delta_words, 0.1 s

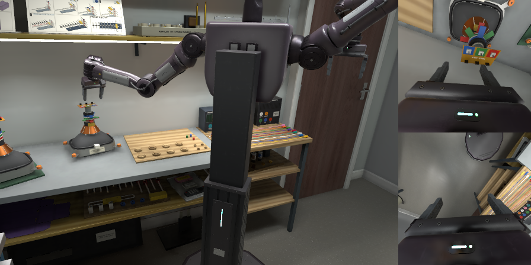R 616 155 1145, 0 100 0, -84 0 55, 110. L -565 361 1430, -26 92 29, -75 0 -66, 76. Base. Camera 661, 1 36 93, 100 -3 0

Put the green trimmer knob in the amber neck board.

R away 1 L right 38 down 11 away 29 ccw 5 close 33 B500500500
